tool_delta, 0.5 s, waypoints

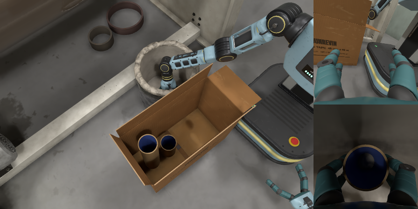R 31 1229 595, 8 90 -42, -98 0 -19, 71, tips 19 -43 131, 19 44 131, -19 46 132, -19 -45 131. L 477 1006 132, -38 16 91, 88 -25 41, 112, tips 19 66 131, 19 -66 131, -19 -66 131, -19 66 131. Camera 1356, -3 91 41, 100 4 0

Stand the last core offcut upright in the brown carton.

R500500478500500500484t500509500i500484500m500490500r500513500 L500500500500500500500
